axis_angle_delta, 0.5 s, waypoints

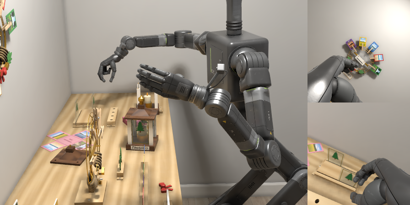R 501 -482 190, 9 28 -96, 98 -22 3, 21, tips 15 29 125, 24 65 126, 7 65 125, -10 40 66, -22 39 59. L 415 352 433, 51 -84 17, -76 -54 -36, 96, tips 15 12 123, 21 -106 124, 4 -106 125, -13 -107 122, -28 -104 102. Base. Camera 665 1590 752, -18 -93 -32, -98 20 -2

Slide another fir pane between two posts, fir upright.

right position: 7.6 -0.4 -3.2; rotation: -0.34 -0.09 0.94 1.6; gripper: 2.1; thumb: -0.1 0.1 0.0; index: 0.0 0.1 0.0; middle: 0.0 0.0 0.0; ring: 0.0 0.0 -0.1; little: 0.0 0.0 -0.2
left position: 0.1 0.0 0.0; rotation: -0.44 0.88 0.19 0.2
base: 0.0 0.0 0.0
